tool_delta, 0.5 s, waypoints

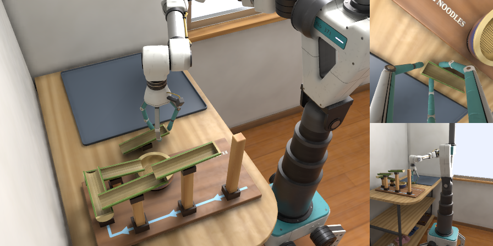R -85 901 844, 0 100 -1, -88 0 -47, 49, tips 0 -31 199, 27 15 200, -27 15 200. Base. Camera 1726, 0 71 70, 100 0 0

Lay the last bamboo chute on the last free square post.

R500500494500500500481t500505499i491495497m509495497 B500500500
